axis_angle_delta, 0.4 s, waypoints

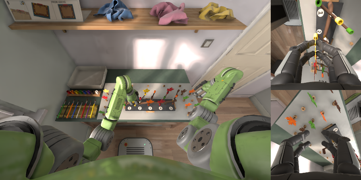R 487 -505 1024, 13 17 -98, -81 59 0, 34, tips 19 -25 146, 18 25 147, -18 25 146, -18 -25 146. L 407 -6 1019, 0 -28 -96, 100 0 0, 0, tips 19 6 147, 18 -8 147, -18 -8 146, -18 7 147. Base. Head 0 57. Camera 103 -2 1660, 54 0 -84, 0 -100 0

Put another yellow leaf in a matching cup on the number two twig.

right position: 0.0 0.0 0.0; gripper: 3.4; thumb: 0.0 0.0 0.0; index: 0.0 0.0 0.0; middle: 0.0 0.0 0.0; ring: 0.0 0.0 0.0
left position: 0.0 0.0 0.0; gripper: 0.7; thumb: 0.0 0.7 0.0; index: 0.0 -0.7 0.0; middle: 0.0 -0.7 0.0; ring: 0.0 0.7 0.0
base: 0.0 0.0 0.0
head: -0.1 0.0
